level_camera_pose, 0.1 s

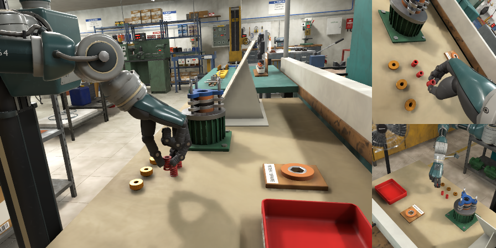R -52 208 482, -1 100 0, 92 1 39, 8, tips 15 35 124, 24 59 126, 6 58 125, -10 43 56, -22 42 51. Base. Camera 264, -2 28 96, 100 7 0
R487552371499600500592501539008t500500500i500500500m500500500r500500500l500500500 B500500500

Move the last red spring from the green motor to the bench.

R487557371499600500592501539000t502513496i498490497m500497498
